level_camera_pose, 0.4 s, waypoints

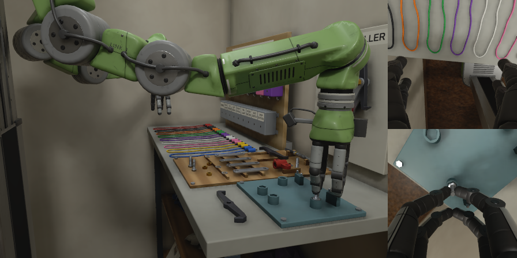R 251 211 529, -1 100 1, 54 0 84, 3, tips 18 -8 147, 18 10 147, -18 6 146, -18 -6 146. L -137 140 1200, 0 100 0, 31 0 -95, 126, tips 18 74 147, 18 -74 147, -18 -74 147, -18 74 147. Base. Camera 259, 0 18 98, 100 1 0
R563553382499600501554500584003t500500500i500500500m500500500r500500500 L466535550500600500531500405126t500500500i500500500m500500500r500500500 B500500500

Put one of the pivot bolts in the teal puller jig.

R563553382499600500554500584008t500497500i500503500m500502500r500498500
